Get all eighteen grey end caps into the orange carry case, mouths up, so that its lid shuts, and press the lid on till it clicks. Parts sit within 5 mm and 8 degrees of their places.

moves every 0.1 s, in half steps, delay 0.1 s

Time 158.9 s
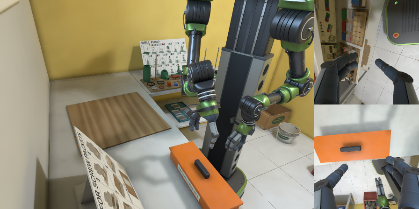C530 R549615395500600500461500592088t500447645i512552646m488552646e551606483 L602665434461589478577545544040t500529645i512472647m488472647e685597480

done
